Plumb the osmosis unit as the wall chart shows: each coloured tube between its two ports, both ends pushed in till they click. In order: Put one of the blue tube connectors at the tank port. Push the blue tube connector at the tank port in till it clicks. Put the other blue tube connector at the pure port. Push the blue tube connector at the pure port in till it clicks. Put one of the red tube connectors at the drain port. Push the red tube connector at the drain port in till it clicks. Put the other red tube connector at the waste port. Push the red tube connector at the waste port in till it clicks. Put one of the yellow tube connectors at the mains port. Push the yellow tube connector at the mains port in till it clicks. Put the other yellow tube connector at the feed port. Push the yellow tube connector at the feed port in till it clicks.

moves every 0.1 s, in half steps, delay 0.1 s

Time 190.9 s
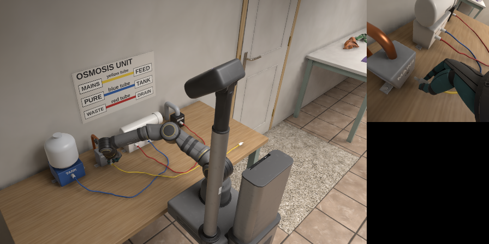C534 R413760531454588510572530563004t514528605i513550605m505538553e493693507

hold
hold
hold
hold
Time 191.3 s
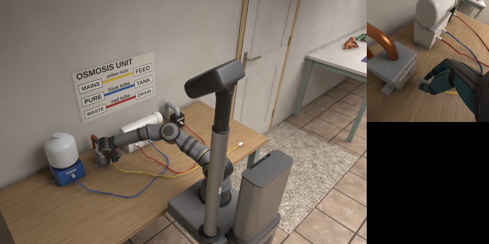C534 R412760531454588510571530563004t514528605i513550605m505538553e493693507

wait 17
R499498506
R495498511
R491500515
R490500517
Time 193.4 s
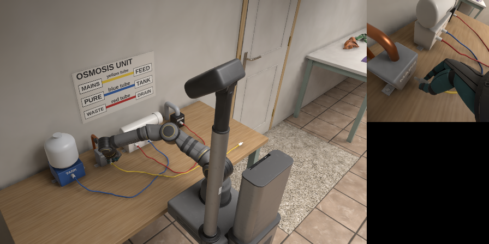C534 R412759532454588510571530563003t514528605i513550605m505538553e492694507

R489500515
R491498513
R491498509
R491496509
